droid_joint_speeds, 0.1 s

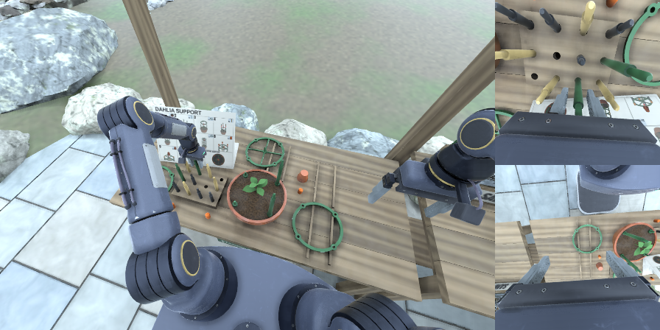R joints -35 -8 -24 111 -23 82 15, 321 -259 483, 0 0 -100, 0 100 0, 110. L joints 29 56 3 77 -31 41 -5, 514 411 119, 0 0 -100, 0 100 0, 36. Torso joints 577. Base. Camera 42 21 901, 56 16 -81, 28 -96 0

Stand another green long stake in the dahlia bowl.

[0.00, 0.00, 0.00, 0.00, 0.00, 0.00, 0.00, 0.00, 0.00, 0.00, 0.00, 0.00, 0.00, 0.00, 0.00, 1.00, 0.000, 0.000, 0.000, 0.00]
